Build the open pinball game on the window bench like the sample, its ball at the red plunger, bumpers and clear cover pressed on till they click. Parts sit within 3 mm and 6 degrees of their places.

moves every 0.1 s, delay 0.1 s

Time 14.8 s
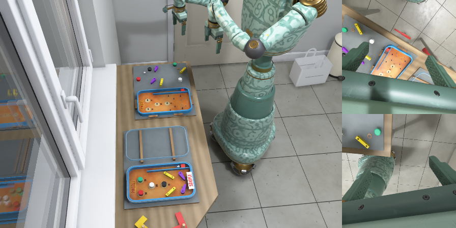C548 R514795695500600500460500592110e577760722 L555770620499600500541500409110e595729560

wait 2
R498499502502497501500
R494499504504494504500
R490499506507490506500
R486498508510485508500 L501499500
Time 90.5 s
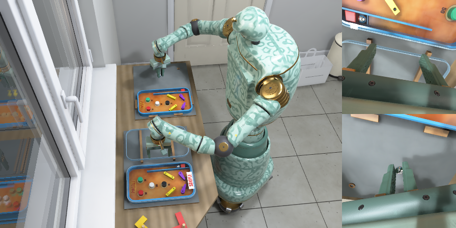C548 R487835632500600500411500454014e539783682 L486829487500600500400500491084e555786468

R540501469500518499500
R539503469500517499500
R536506471499515499500
R530509476499511499500
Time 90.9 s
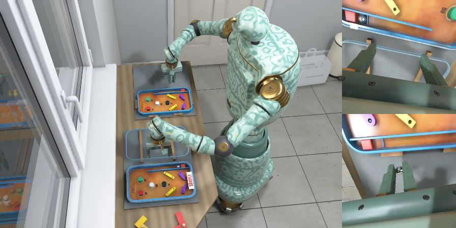C548 R504835619500600501402500479014e540785682 L486829487500600500400500491084e555786468

R523510482500508500500
R512506490500505500500
R505502496
hold
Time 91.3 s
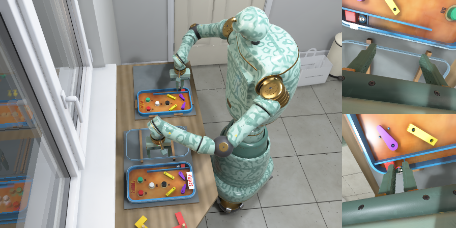C548 R513839611500600500400500492014e539788679 L486829487500600500400500491084e555786468

hold
R499503500500499500500
R499506500
R499507499
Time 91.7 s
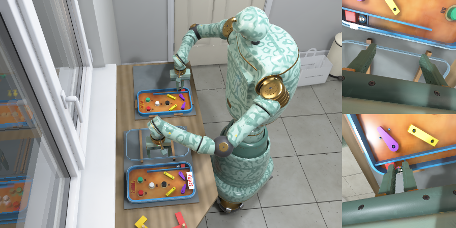C548 R513840611500600500400500492014e539789679 L486829487500600500400500491084e555786468

R500506499
R501504500
R501502500
R500501500
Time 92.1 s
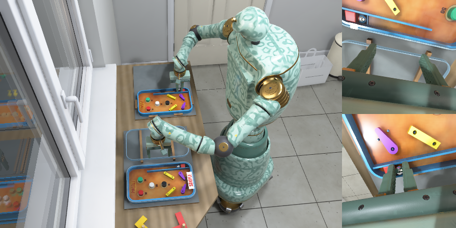C548 R513842611500600500400500491014e540790678 L486829487500600500400500491084e555786468

R500500500500500500510
R500500500500500500507
hold
hold
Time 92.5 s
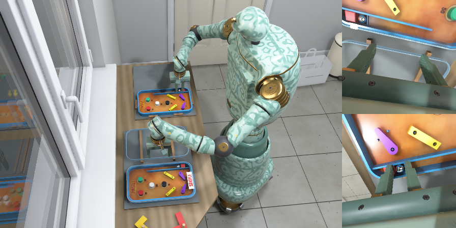C548 R513843611500600500400500491021e540790678 L486829487500600500400500491084e555786468

hold
hold
R500485500
R498472496500500500540
R490476480500500500540
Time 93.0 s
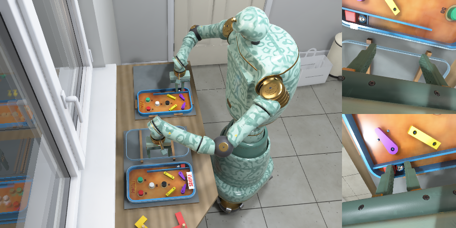C548 R513841611500600500400500491021e539789678 L486829487500600500400500491084e555786468

R482488464500500500540
R477495455500500500529e471511454
R476498453
R476499453
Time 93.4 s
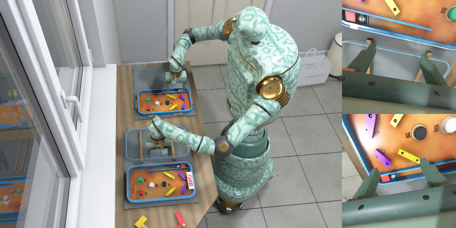C548 R506834598500600500400500491084e529790666 L486829487500600500400500491084e555786468

R476500453500500501500
R476500453
R475500453e489502449
R475500453e492501447
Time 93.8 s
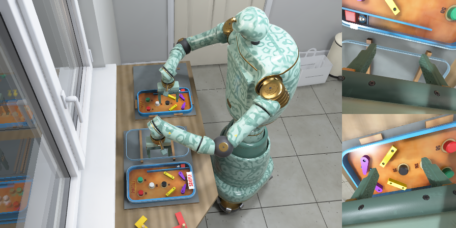C548 R496834578501600500400501491084e520791645 L486829487500600500400500491084e555786468

R476500453e495498447 L500500500
R476501454 L499506500
R477502456 L498511500
R481504464 L497513500
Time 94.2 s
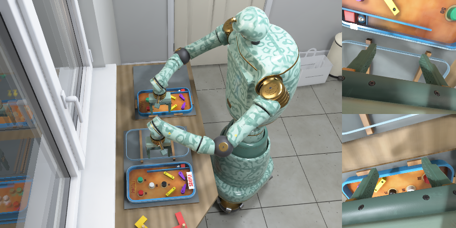C548 R485834558501600500400501491084e517789621 L485830487500600500400500491084e555787469

R485504473 L497511500
R492503485 L499507501
hold
hold
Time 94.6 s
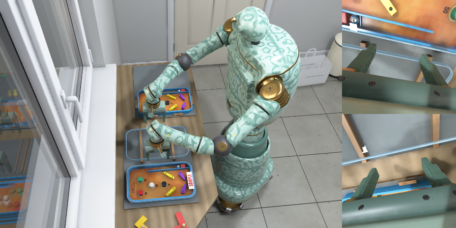C548 R479836545501600500400501491084e518785606 L484835487500600500400500491084e555788471

hold
hold
hold
R501508499500500501500 L500507501
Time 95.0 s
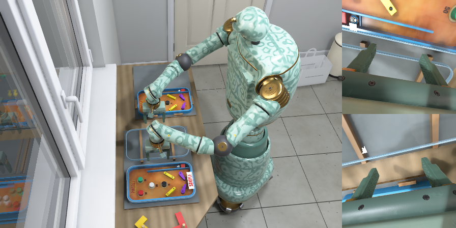C548 R479836545501600500400501491084e518786606 L484835487500600500400500491084e555788471

R502516497 L500515502
R502519496 L500518503
R501516497 L500515503
R501509497 L500509504
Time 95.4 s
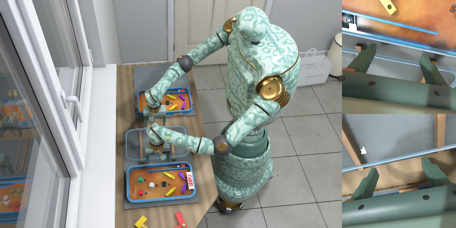C548 R480843544500600500400500491084e519788605 L484841488500600500400500491084e555790472

R501503496 L500503505
R501500495 L501500505
R501499495 L501499504
L500499503500500500500
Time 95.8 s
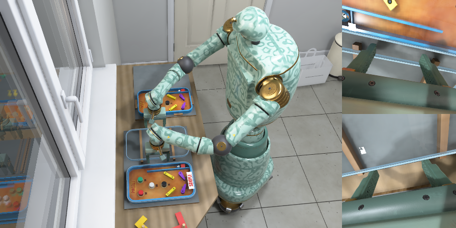C548 R480844543500600501400500491084e520788603 L484843489500600500400500491084e555791474

L500499504
hold
hold
R502487498 L500488505
R502476500 L500477507
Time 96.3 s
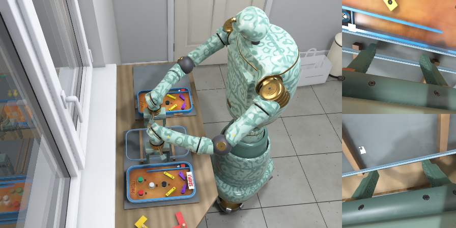C548 R480844543500600501400500491084e520788602 L484843489500600499400500491084e555791474

R504475511 L501475519
R506482525 L503481532
R507490537 L504489545
R507496544 L505495551
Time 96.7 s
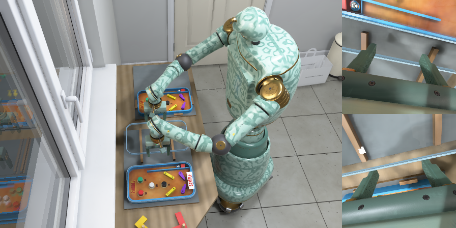C548 R481836549499600501400499492084e518788611 L484835495500600499400500491084e553789474

R508499547 L506498554
R509500547499500498500 L506499554
R509500547 L506499554
R509500547 L506498555
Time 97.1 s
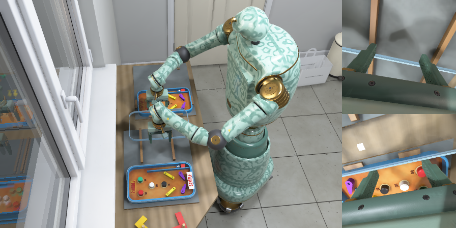C548 R483835569499600500400499492084e518791632 L487834515500600498400500491084e550790481

R508499547e512503544 L506498555
R508499547 L506498554
R508500546 L506498554e493502535
R509500546 L506498554
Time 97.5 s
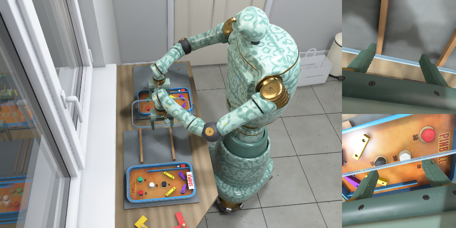C548 R485836590499600500400499492084e523792651 L489835536500600498400500491084e546790493

R509500545 L506499553
R508500541 L505498549
R507500532 L504498540
R505499522 L503498530
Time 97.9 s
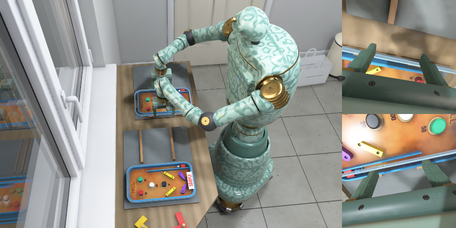C548 R488836613499600501400499492084e532789671 L492835559500600498400500492084e543789511

R504499510 L502498518
R503499501 L501498509
hold
hold
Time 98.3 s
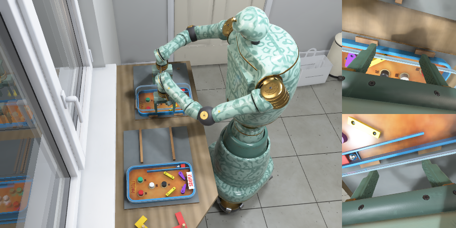C548 R488836618499600501400500492084e534788674 L492835564500600498400500492084e543789513

R503503496499498499500 L503503505
R504507496e503508497 L504508504502498501500
R504509496 L503510504
R503509496 L501509504
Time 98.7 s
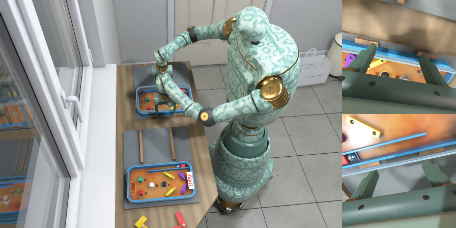C548 R489838618500600501400500492084e534789673 L493838564500600499400500491084e544790513

R502509496 L501507504501499500500
R502508496 L501506504
R502506496 L501506504
R502505496 L501505504
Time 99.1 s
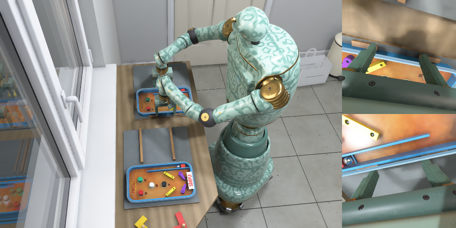C548 R489842618500600501400500491084e535791672 L493841564500600499400500491084e545792514

R502503496 L501503504
R502502496 L500501504
hold
hold
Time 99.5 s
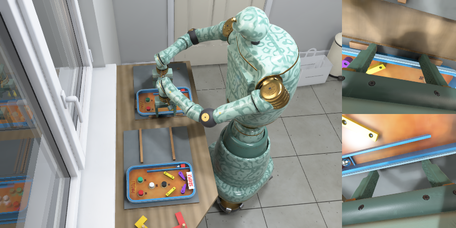C548 R489844618500600501400500491084e536792672 L493843564500600499400500491084e545792514

hold
R502500499 L501500500501500500500
R501499503499500500500 L501500497
R501495504 L501497497
R500490502 L501491498
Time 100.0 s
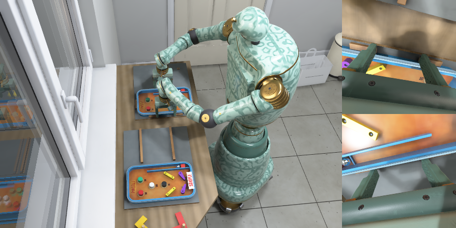C548 R489844619500600500400500492084e536792673 L493843563500600500400500491084e545793513

R500489500 L500489499
R501490499 L500490501500501500500
R501493494 L500493506
R501496490 L500496510
